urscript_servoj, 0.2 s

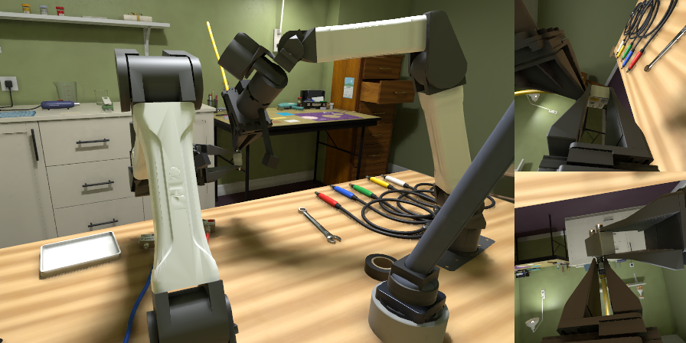R joints 51 20 78 47 129 40, 420 5 180, 77 -4 -63, 5 100 -1, 12. L joints 15 31 118 -56 11 98, 400 27 158, -7 -100 -1, -18 2 -98, 27. Camera -194 421 363, 76 -58 -31, -60 -80 2
servoj([0.8847, 0.3448, 1.3551, 0.8162, 2.2494, 0.7004]) # right
rq_move(215) # right
servoj([0.2628, 0.5377, 2.0530, -0.9736, 0.1948, 1.7106]) # left
rq_move(163) # left

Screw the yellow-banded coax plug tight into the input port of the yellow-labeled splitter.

servoj([0.9082, 0.4348, 1.2166, 0.9789, 2.3506, 0.8751]) # right
rq_move(224) # right
servoj([0.2637, 0.5377, 2.0529, -0.9737, 0.1986, 1.7106]) # left
rq_move(197) # left
